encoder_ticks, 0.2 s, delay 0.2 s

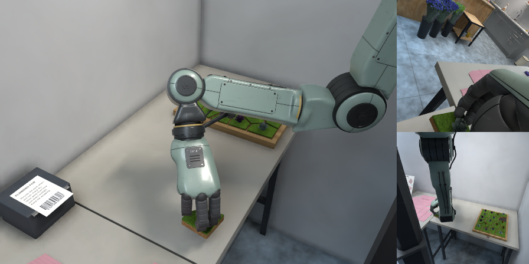R joints -66 6 95 38 -105 -92, 129 396 81, 0 0 -100, -97 23 0, 25, tips 19 34 149, 31 79 150, 8 78 150, -14 49 72. Torso joints 771. Base. Camera -337 622 671, 73 -33 -59, -40 -92 2
1298,2116,3126,2476,856,1002,25,19,34,149,31,79,150,8,78,150,-14,49,72,771,0,0,2048

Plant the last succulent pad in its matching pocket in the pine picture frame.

1456,2044,3245,2481,867,1100,10,20,40,147,30,75,149,8,75,149,-14,50,69,771,0,0,2048
